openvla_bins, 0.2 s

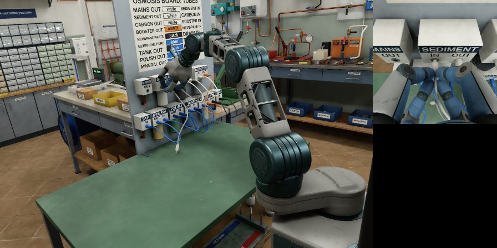R -80 -160 1155, -46 50 73, 88 37 30, 10, tips 0 -14 158, 15 0 157, 0 15 158, -15 0 157. Base. Camera 538, -8 -94 -34

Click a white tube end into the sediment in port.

128 128 128 128 128 128 0 128 125 128 131 128 128 128 126 128 130 128 128 128 128 128
